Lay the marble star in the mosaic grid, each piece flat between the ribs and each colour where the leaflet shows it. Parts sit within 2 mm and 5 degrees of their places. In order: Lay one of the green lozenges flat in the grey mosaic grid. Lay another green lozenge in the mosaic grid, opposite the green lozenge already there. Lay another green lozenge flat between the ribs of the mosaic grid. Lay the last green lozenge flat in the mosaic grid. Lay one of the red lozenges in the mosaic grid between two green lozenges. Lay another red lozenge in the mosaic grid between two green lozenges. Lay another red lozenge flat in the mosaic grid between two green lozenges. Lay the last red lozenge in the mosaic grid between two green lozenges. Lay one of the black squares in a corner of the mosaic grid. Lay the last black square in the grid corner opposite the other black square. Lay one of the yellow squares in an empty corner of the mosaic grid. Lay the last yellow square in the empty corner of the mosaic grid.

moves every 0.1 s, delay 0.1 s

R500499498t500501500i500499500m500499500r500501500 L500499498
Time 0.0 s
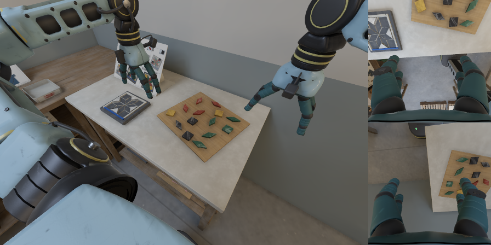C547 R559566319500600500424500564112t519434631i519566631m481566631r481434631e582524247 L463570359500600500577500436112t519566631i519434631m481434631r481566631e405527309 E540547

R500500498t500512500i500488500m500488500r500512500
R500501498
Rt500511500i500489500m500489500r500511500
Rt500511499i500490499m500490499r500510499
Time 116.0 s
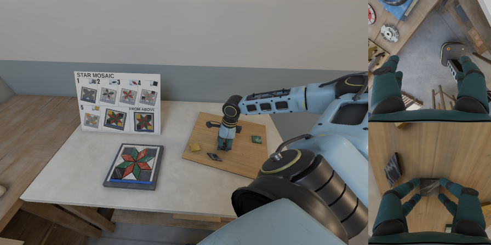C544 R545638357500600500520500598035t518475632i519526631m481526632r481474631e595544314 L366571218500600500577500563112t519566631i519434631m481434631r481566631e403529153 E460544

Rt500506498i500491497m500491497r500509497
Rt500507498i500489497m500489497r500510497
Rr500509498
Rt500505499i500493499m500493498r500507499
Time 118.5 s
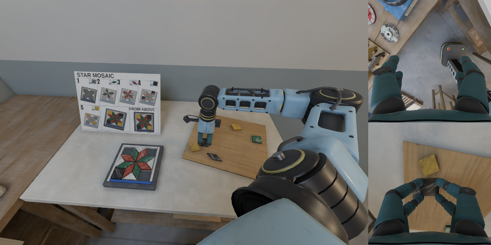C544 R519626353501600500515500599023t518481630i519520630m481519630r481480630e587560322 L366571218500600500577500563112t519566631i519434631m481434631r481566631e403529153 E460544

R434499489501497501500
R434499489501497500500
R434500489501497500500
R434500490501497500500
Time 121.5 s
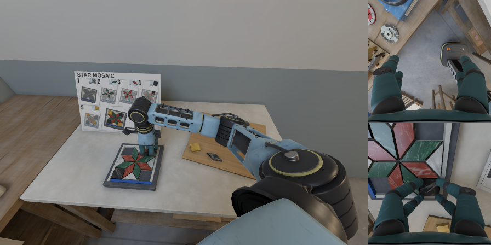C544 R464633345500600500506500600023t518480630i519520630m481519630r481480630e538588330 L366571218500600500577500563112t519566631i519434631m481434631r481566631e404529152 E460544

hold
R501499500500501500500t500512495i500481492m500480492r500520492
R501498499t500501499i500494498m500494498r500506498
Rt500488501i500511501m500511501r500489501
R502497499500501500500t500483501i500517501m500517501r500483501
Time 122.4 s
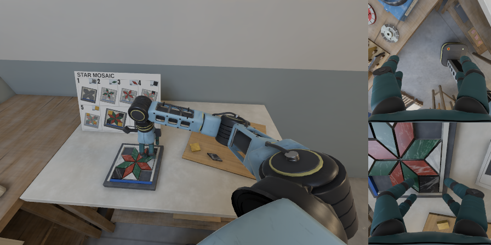C544 R465630346500600500507500600056t518463631i519536631m481536631r481463631e540587331 L366571218500600500577500563112t519566631i519434631m481434631r481566631e404529152 E460544

R544485508500492500500
R557492510500490500500
R565497512500490500500
R567500512500489500500
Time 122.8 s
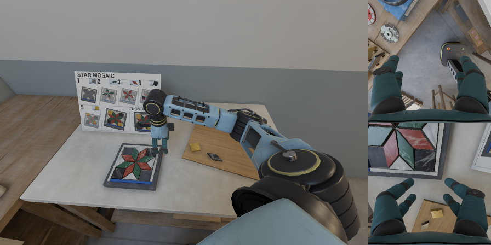C544 R479626348500600500498500600057t518463631i519536631m481537631r481463631e551585332 L366571218500600500577500563112t519566631i519434631m481434631r481566631e404529152 E460544

R567502512500489499500
R565506512499489499500
R557512510499490499500
R546518508499492500500
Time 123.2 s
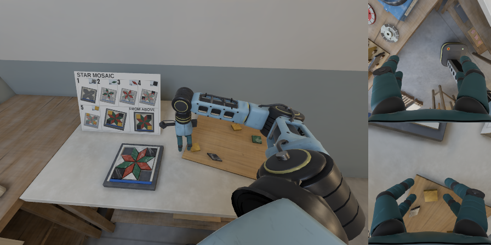C544 R501627352500600500485500599057t518463631i519536631m481537631r481463631e572577328 L366571218500600500577500563112t519566631i519434631m481434631r481566631e403529152 E460544

R531518505500494500500
R520516503
R510511501500498499500
R505508500
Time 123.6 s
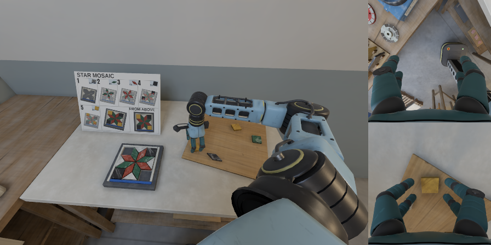C544 R512634354500600500479500598057t518463631i519536631m481537631r481463631e582570324 L366571218500600500577500563112t519566631i519434631m481434631r481566631e403529153 E460544

R501505499
R500503499
hold
hold
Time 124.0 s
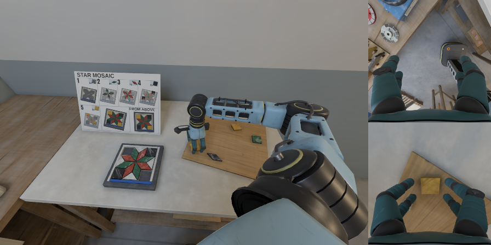C544 R512636354500600500478500598057t518463631i519536631m481537631r481463631e582570324 L366571218500600500577500563112t519566631i519434631m481434631r481566631e403529153 E460544

hold
hold
R501500500
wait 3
R501503501t500505500i500495500m500495500r500505500
R501506502
R501507502t500505500i500495500m500495500r500505500
R501506501t500505500i500495500m500495500r500505500
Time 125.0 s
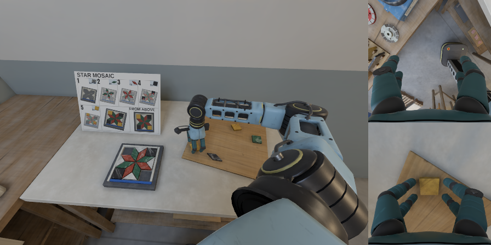C544 R512637355500600500478500598049t518467631i519533631m481533631r481467631e582571324 L366571218500600500577500563112t519566631i519434631m481434631r481566631e403529153 E460544

Rt500505500i500495500m500495500r500505500
Rt500505500i500495500m500495500r500505500
Rt500505500i500495500m500495500r500505500
Rt500499500i500495500m500495500r500505500
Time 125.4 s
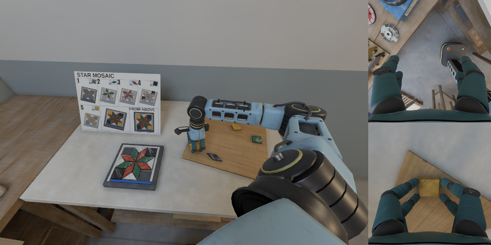C544 R512638355500600500478500598039t518473631i519528631m481528631r481472631e581572324 L366571218500600500577500563112t519566631i519434631m481434631r481566631e403529153 E460544

Ri500496500m500495500r500505500
Ri500501500m500498500r500501500
R501500499t500508499i500492498m500491498r500510498
Rr500510497
Rt500507499
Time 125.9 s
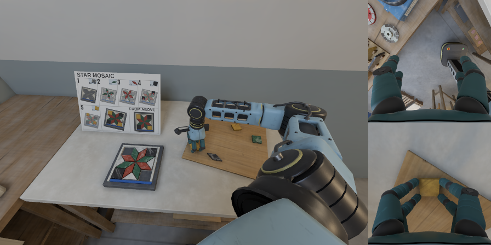C544 R512638355500600500478500598033t518475631i519524631m481524631r481475631e581572324 L366571218500600500577500563112t519566631i519434631m481434631r481566631e403529153 E460544

Rt500505499i500492499m500492498r500509498
Rt500505499i500492499m500492498r500508498
Rt500506499i500491498m500491498r500509498
Ri500490497m500490497r500511497
Rt500506498i500489496m500489496r500512496
Rt500507498i500488496m500487496r500513496
Rt500508497i500486495m500486495r500515495
Rt500509497i500485495m500485495r500516495
Rt500510497i500484494m500484494r500517494
R501500499t500511496i500482493m500482493r500518493
R501498499i500481493m500481493r500520493
R501494499t500512496i500480492m500480492r500521492
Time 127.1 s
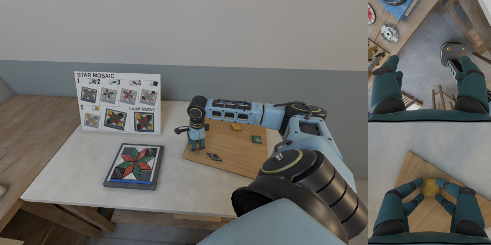C544 R512638355500600500478500598023t518480630i519520630m481519630r481480630e581571324 L366571218500600500577500563112t519566631i519434631m481434631r481566631e403529153 E460544

R499487498t500513495i500479491m500479491r500522491
R494477495500502500500t500514495i500478491m500477490r500523490
R487470489500504500500
R472472479500506500500
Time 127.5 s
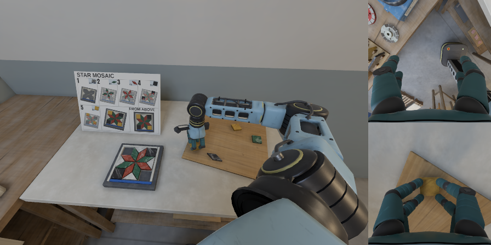C544 R512634355500600500479500598023t518480630i519520630m481519630r481480630e581570324 L366571218500600500577500563112t519566631i519434631m481434631r481566631e403529152 E460544

R459481469500507500500
R449490462500508500500
R445496459500508500500
R444498458500508501500
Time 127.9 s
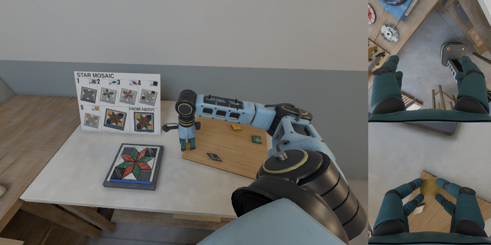C544 R500627346500600500487500599023t518480630i519520630m481519630r481480630e573577327 L366571218500600500577500563112t519566631i519434631m481434631r481566631e403529153 E460544

R444499458500509501500
R445499458500509501500
R446501459500508500500
R452503463500507500500
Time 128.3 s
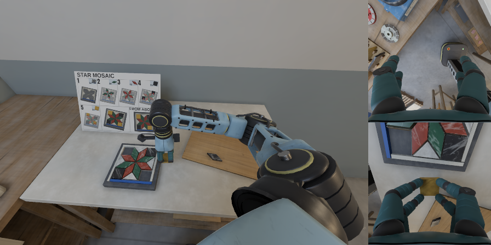C544 R480626332500600500497500600023t518480630i519520630m481519630r481480630e555588329 L366571218500600500577500563112t519566631i519434631m481434631r481566631e403529152 E460544

R459505469500506501500
R471505477500505501500
R481506484500503501500
R491505491
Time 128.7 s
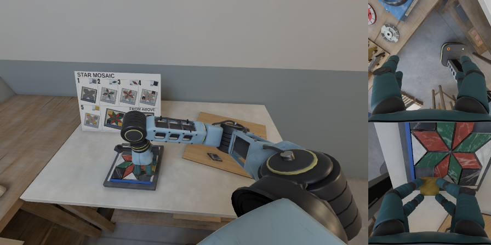C544 R465628321501600500505500600023t518480630i519520630m481519630r481480630e538593327 L366571218500600500577500563112t519566631i519434631m481434631r481566631e404529153 E460544

R497505496
R501504499
R501503500
R502502500
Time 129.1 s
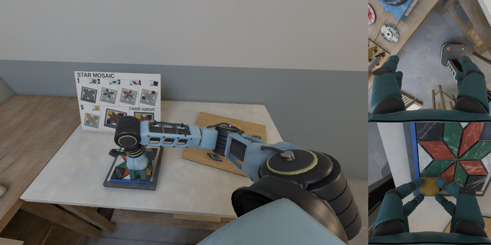C544 R462630318501600500506500600023t518480630i519520630m481519630r481480630e535594326 L366571218500600500577500563112t519566631i519434631m481434631r481566631e404529153 E460544

hold
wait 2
R501500500
R501501500500501500500
R500503500
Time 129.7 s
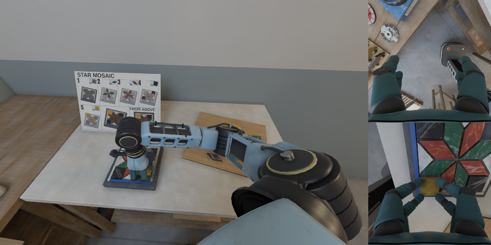C544 R462630318500600500506500600023t518480630i519520630m481519630r481480630e536594326 L366571218500600500577500563112t519566631i519434631m481434631r481566631e404529153 E460544

R501505499
R501505499
R501505500
R501505500
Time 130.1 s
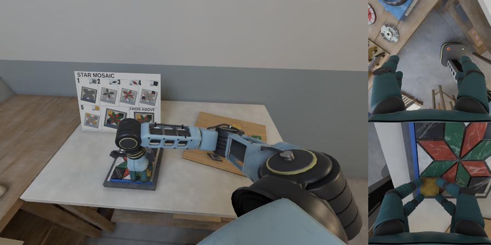C544 R462632318500600500507500600023t518480630i519520630m481519630r481480630e536595326 L366571218500600500577500563112t519566631i519434631m481434631r481566631e404529153 E460544

hold
hold
hold
hold
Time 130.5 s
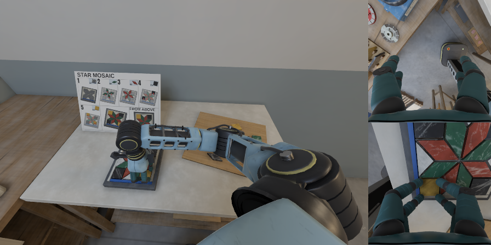C544 R462633318500600500507500600023t518480630i519520630m481519630r481480630e536595325 L366571218500600500577500563112t519566631i519434631m481434631r481566631e404529153 E460544

Rt500512496i500480492m500480492r500520492
R502498500500501501500t500501499i500494498m500494498r500506498e501495504
Rt500488501i500511501m500511501r500489501e501493506
R502497500t500483501i500517501m500517501r500483501
R502493501t500484501i500518501m500519501r500482501e500491507
R504489502t500492500i500511500m500511500r500489500e501487508
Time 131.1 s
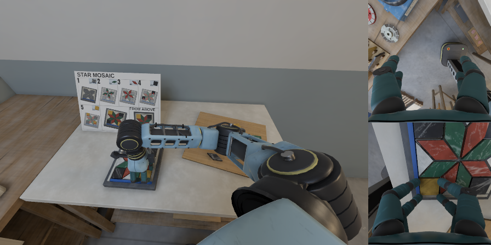C544 R462633318500600500508500600038t518471631i519526631m481526631r481474631e537593327 L366571218500600500577500563112t519566631i519434631m481434631r481566631e404529153 E460544

R512484508500499500500r500496500e510482512
R523483514500498500500e522477515
R537486523500497500500e538474515
R548492530500497499500e550475510
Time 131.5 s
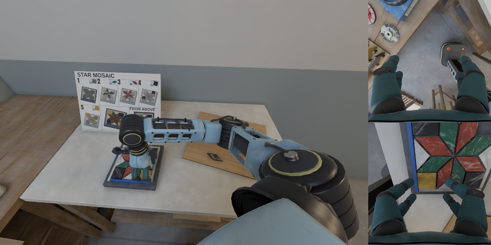C544 R467627321499600501507500600057t518463631i519537631m481537631r481463631e544586332 L366571218500600500577500563112t519566631i519434631m481434631r481566631e404529153 E460544

R554496535499497499500
R557499536499496499500
R557499536500496500500
R557500536500496500500
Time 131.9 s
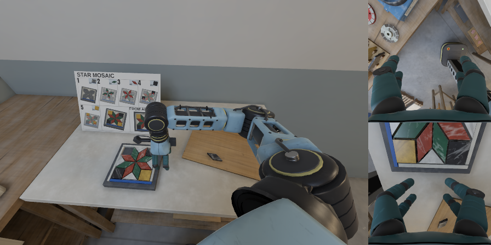C544 R484626333500600500502500600057t518463631i519537631m481537631r481463631e563578332 L366571218500600500577500563112t519566631i519434631m481434631r481566631e403529152 E460544

R556499535500497500500
R556500535500497499500
R556499535500496499500
R556500536500496499500
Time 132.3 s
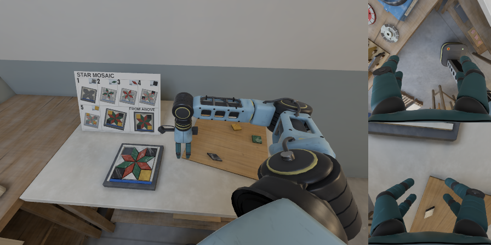C544 R501626344499600500499500600057t518463631i519537631m481537631r481463631e576570328 L366571218500600500577500563112t519566631i519434631m481434631r481566631e403529153 E460544

R556499536500496499500
R556499536501497500500
R556499535501497500500
R556499535501496500500
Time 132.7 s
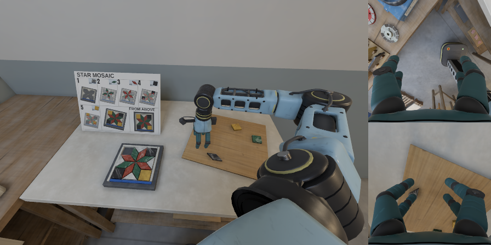C544 R522626358500600500494500600057t518463631i519537631m481537631r481463631e589556320 L366571218500600500577500563112t519566631i519434631m481434631r481566631e403529153 E460544

R555499535500496499500
R555499535500496499500
R555500535500497499500
R556500535501497500500
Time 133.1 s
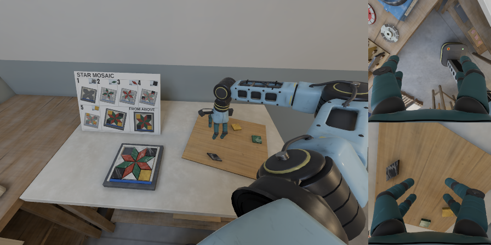C544 R541626370500600499489501599057t518463631i519537631m481537631r481463631e593550317 L366571218500600500577500563112t519566631i519434631m481434631r481566631e403529153 E460544

R555503535501496500500
R554506533501496500500
R546513528501496499500
R537517523
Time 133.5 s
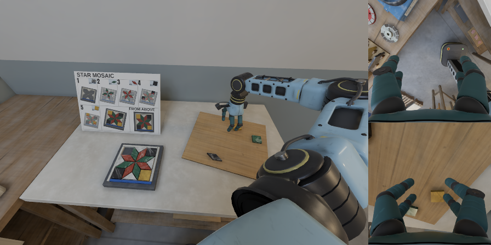C544 R560627382499600499484500599057t518463631i519537631m481537631r481463631e593551317 L366571218500600500577500563112t519566631i519434631m481434631r481566631e403529153 E460544

R525518515501498499500
R516516509
R507512503
R502508501
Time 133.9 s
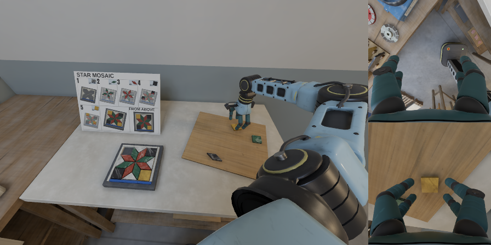C544 R569633387499600500482500598057t518463631i519537631m481537631r481463631e591554318 L366571218500600500577500563112t519566631i519434631m481434631r481566631e403529152 E460544

R500505499
R500503499
hold
R500500499
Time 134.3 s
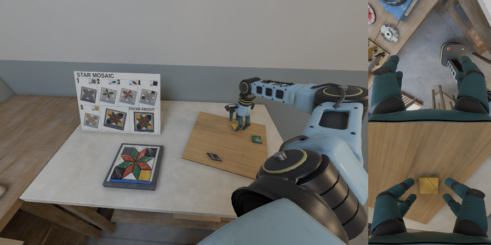C544 R569635388500600500482500598057t518463631i519537631m481537631r481463631e591555319 L366571218500600500577500563112t519566631i519434631m481434631r481566631e403529153 E460544

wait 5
R500499498
hold
hold
hold
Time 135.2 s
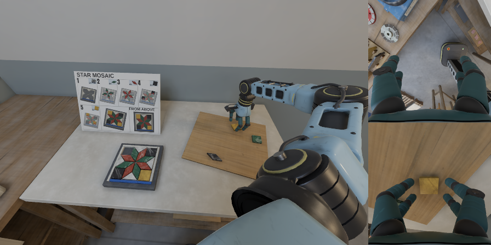C544 R569635388500600500482500598057t518463631i519537631m481537631r481463631e591555319 L366571218500600500577500563112t519566631i519434631m481434631r481566631e403529152 E460544

R500503499t500505500i500495500m500495500r500505500
R500506499
R501508499t500505500i500495500m500495500r500505500
R501506499t500505500i500495500m500495500r500505500
Rt500505500i500495500m500495500r500505500
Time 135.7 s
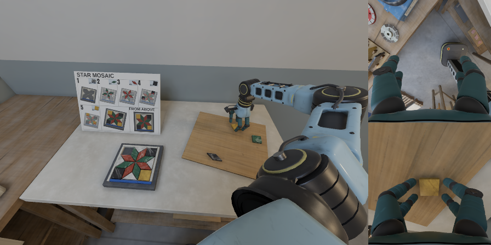C544 R569638388500600500482500598048t518468631i519532631m481532631r481468631e590556319 L366571218500600500577500563112t519566631i519434631m481434631r481566631e403529152 E460544

Rt500505500i500495500m500495500r500505500
Rt500505500i500495500m500495500r500506500
Rt500505500i500495500m500495500r500506500
Rt500502500i500495500m500495500r500506500
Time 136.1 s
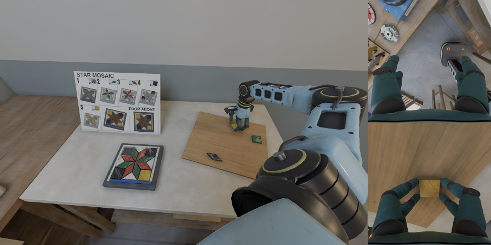C544 R569638388500600500482500598038t518473631i519528631m481528631r481473631e590556319 L366571218500600500577500563112t519566631i519434631m481434631r481566631e403529153 E460544

Rt500503499i500495499m500495499r500506498
Rt500505499i500492498m500491498r500509497
Rr500509497
Rt500504499r500507498
Rt500506499i500493499m500492498r500508499
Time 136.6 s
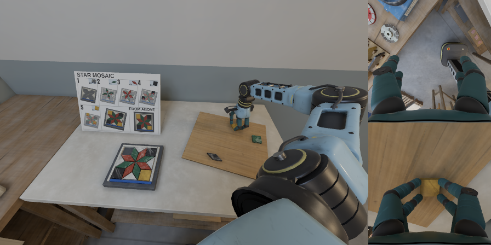C544 R569638388500600500482500598028t518478630i519522630m481522630r481479630e591556319 L366571218500600500577500563112t519566631i519434631m481434631r481566631e403529153 E460544

Rt500506499i500492498m500492498r500508498
Rt500506499i500491498m500491498r500510498
Ri500490497m500490497r500511497
Rt500506498i500489497m500488496r500512496
Rt500507498i500487496m500487496r500514496
Rt500508497i500486495m500486495r500515495
Rt500509497i500485495m500484494r500516494
Rt500510497i500483494m500483494r500517494
R500500499t500511496i500482493m500482493r500519493
R500498499i500481493m500480492r500520492
R500494499t500512495i500480492m500479491r500521491
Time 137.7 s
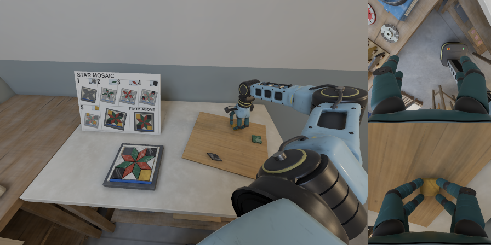C544 R569637388500600500482500598023t518481630i519520630m481520630r481481630e591556319 L366571218500600500577500563112t519566631i519434631m481434631r481566631e403529153 E460544

R499488498t500513495i500478491m500478491r500522491
R494477495500501500500t500514495i500477491m500477490r500523490
R486470491
R472472483500503500500
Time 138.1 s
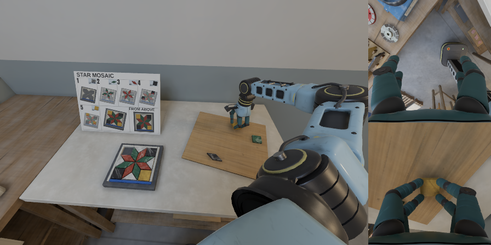C544 R569634387500600500482500598023t518481630i519520630m481520630r481481630e591554318 L366571218500600500577500563112t519566631i519434631m481434631r481566631e403529152 E460544

R458480474
R447489469499503500500
R442495466499503501500
R441498465499504501500
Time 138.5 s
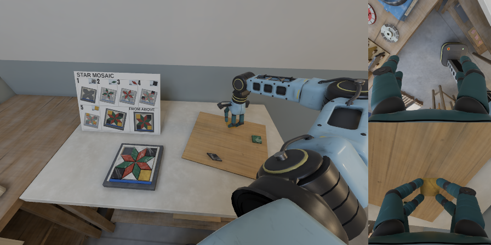C544 R556626380501600501485499599023t518481630i519520630m481520630r481481630e593550316 L366571218500600500577500563112t519566631i519434631m481434631r481566631e403529153 E460544

R441499465500504501500
R441499466
R440500468500503501500
R439500471499503501500
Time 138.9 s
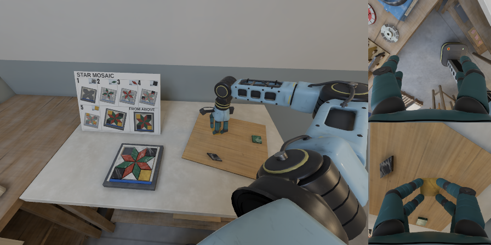C544 R536626369501600501490499599023t518481630i519520630m481520630r481481630e591553318 L366571218500600500577500563112t519566631i519434631m481434631r481566631e403529153 E460544

R439500473499504500500
R438499476500503500500
R437499477500503500500
R436499480500503501500
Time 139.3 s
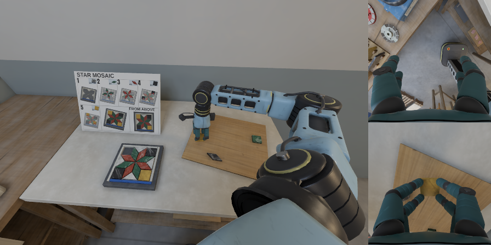C544 R512626359501600500494500600023t518481630i519520630m481520630r481481630e579569327 L366571218500600500577500563112t519566631i519434631m481434631r481566631e403529152 E460544

R436500482500503501500
R435500485500503501500
R434500488500503500500
R434499490500503500500
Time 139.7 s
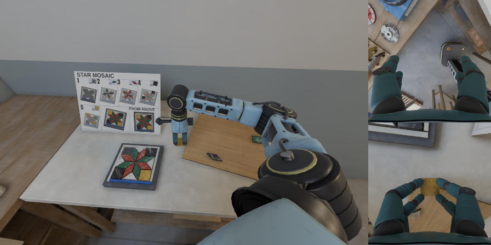C544 R489626353500600499498501600023t518481630i519520630m481520630r481481630e559580332 L366571218500600500577500563112t519566631i519434631m481434631r481566631e403529152 E460544

R434499492501503501500
R434499493501503501500
R434499493501503501500
R434500493501503501500
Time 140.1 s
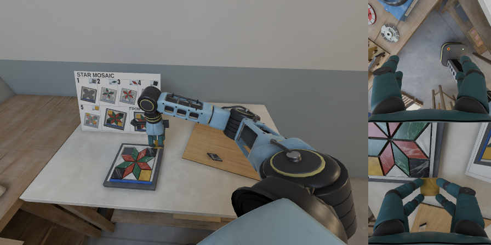C544 R469626351501600499501501600023t518481630i519520630m481520630r481481630e542583333 L366571218500600500577500563112t519566631i519434631m481434631r481566631e404529152 E460544

R436501493501503501500
R443503494501503501500
R453504494501503501500
R466505495
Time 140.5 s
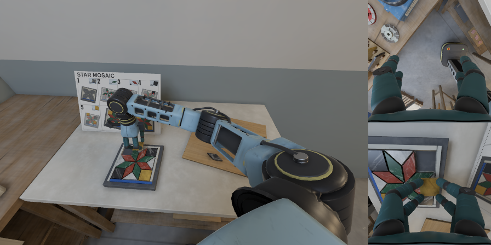C544 R445627348501600499505501600023t518481630i519520630m481520630r481481630e516581328 L366571218500600500577500563112t519566631i519434631m481434631r481566631e404529152 E460544

R478506495
R490506498
R497506499
R501504500
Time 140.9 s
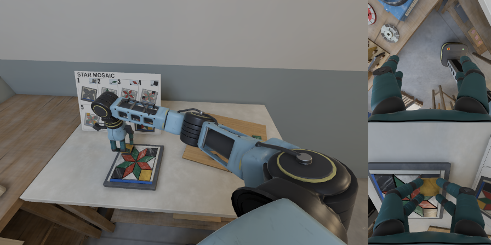C544 R437629347501600499507500600023t518481630i519520630m481520630r481481630e510580326 L366571218500600500577500563112t519566631i519434631m481434631r481566631e404529152 E460544

R501503500
hold
R501501500
R502500500
